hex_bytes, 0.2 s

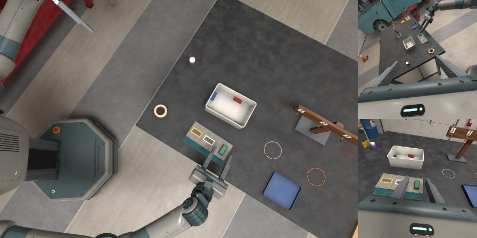R 160 901 30, 46 53 71, 84 1 -54, 57. L -242 642 466, 65 59 -48, -71 24 -66, 128. Camera 978, -1 98 19, 100 1 0

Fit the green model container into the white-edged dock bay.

7FF8068247E08117EF8DE8008007FF800800800000
